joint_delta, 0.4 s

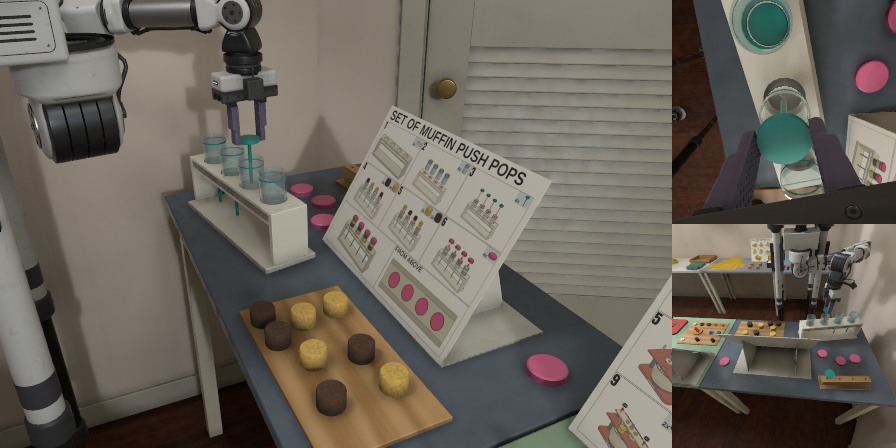R joints -95 102 74 133 70 93 43, 538 143 218, 0 0 -100, 99 11 0, 40. Torso joints 608. Base. Camera 187 -840 550, 43 78 -45, 88 -48 0

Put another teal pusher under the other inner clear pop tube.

R501482546519550476491524 B500500500
